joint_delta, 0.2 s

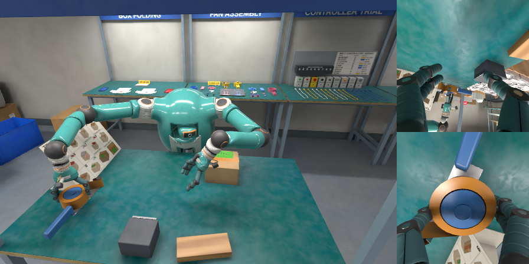R joints 105 83 -81 69 102 -85 84, 580 -468 101, 0 0 -100, 28 -96 0, 99, tips 0 -58 146, 12 58 147, -12 58 147. L joints 93 52 -43 93 -83 79 72, 564 35 171, 5 -58 -82, 97 22 -9, 77, tips 0 48 146, 12 -47 147, -12 -46 147. Torso joints 376. Base. Camera 1260 92 765, -89 -1 -46, 0 100 -1

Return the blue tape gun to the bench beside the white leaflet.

R515476482451505499366485t500526500i500478501m500478501 L500501501501500500500499t500500500m500500500 B500500500
